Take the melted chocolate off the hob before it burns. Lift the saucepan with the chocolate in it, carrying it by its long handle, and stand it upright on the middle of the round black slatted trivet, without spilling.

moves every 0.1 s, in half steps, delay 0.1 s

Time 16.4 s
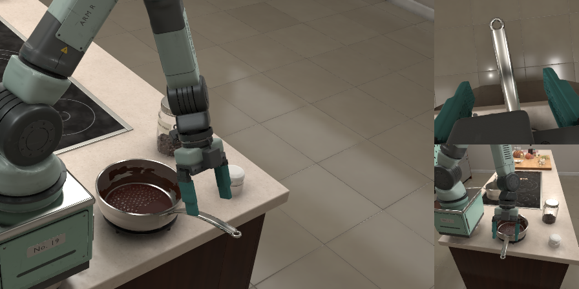C534 R526707497530589466429497430084e475580514

hold
hold
hold
hold
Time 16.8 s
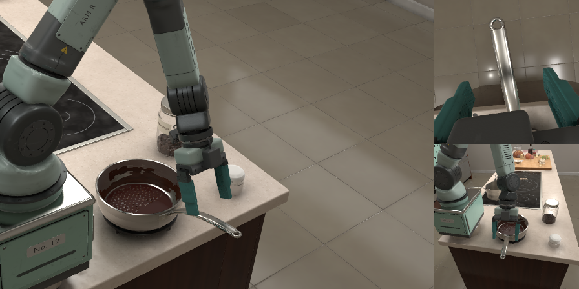C534 R526707497530589466429497430084e475580514

hold
hold
hold
hold
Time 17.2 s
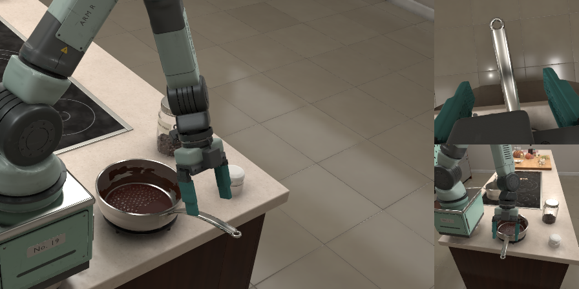C534 R526707497530589466429497430084e475580514

hold
hold
hold
hold
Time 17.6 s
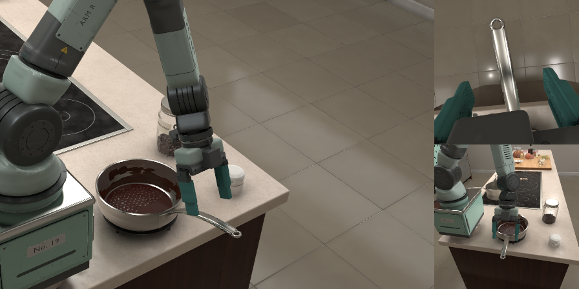C534 R526707497530589466429497430084e475580514

done
